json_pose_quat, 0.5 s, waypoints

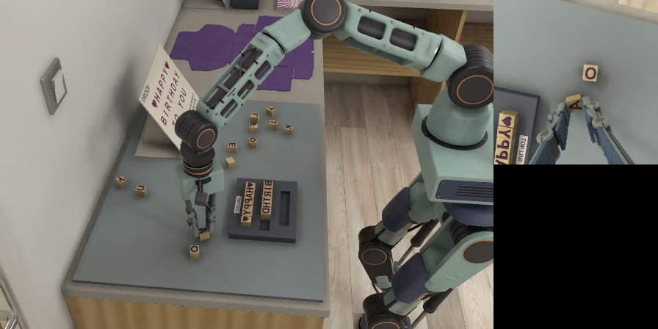R 607 192 851, 0 0 -100, 89 46 0, 23. Base. Camera 437 1048 1793, 6 -75 -65, -100 -8 1
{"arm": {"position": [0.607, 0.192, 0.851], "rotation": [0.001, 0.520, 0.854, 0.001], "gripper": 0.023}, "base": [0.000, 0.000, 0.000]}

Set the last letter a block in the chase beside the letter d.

{"arm": {"position": [0.591, 0.187, 0.883], "rotation": [0.002, 0.703, 0.711, 0.002], "gripper": 0.014}}
